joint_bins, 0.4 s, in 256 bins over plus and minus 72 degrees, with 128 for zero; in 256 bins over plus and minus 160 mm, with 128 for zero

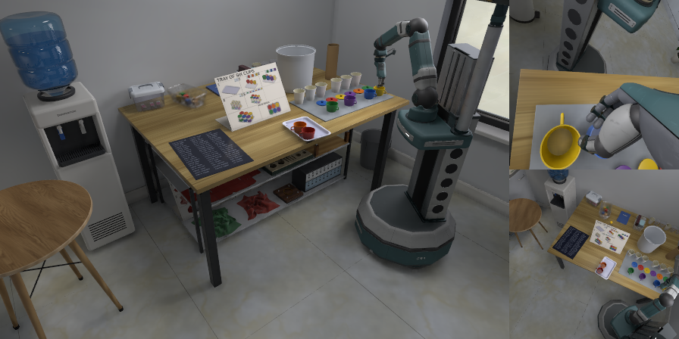R joints 81 27 95 70 -161, 109 -487 857, -13 -43 -89, 13 89 -44, 23, tips 15 28 124, 21 66 125, 4 66 125. Torso joints 477. Base. Camera 919 1623 1678, 0 -83 -56, -100 3 -4

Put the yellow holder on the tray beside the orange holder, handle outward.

131 132 124 129 122 64 128 128 128 128 128 128 128 128 128 128 128 128 128
